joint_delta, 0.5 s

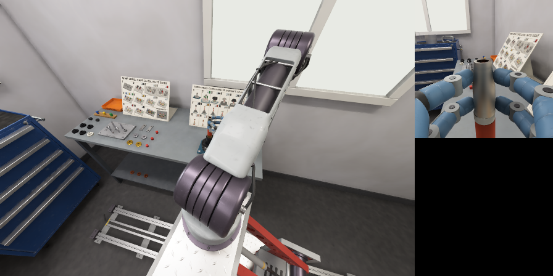R joints 99 61 118 79 91 -88, 377 -426 1024, 100 3 0, 3 -100 -1, 20, tips 19 -18 146, 18 18 147, -18 20 147, -18 -19 147. Torso joints 545. Base. Camera 160 117 1518, 28 -63 -72, -91 -41 0

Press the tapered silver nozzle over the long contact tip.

R502496502498501512517t500490500i500511500m500509499r500490500 B500500500
